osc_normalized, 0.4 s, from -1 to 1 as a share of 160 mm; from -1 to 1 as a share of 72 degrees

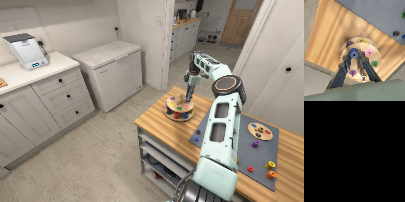R 635 -305 1006, -1 -1 -100, -99 13 0, 25. Base. Camera 2 114 1582, 74 -18 -65, -24 -97 0

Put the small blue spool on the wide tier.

[0.000, 0.000, 0.000, 0.000, 0.000, 0.000, 0.40, 0.000, 0.000, 0.000]
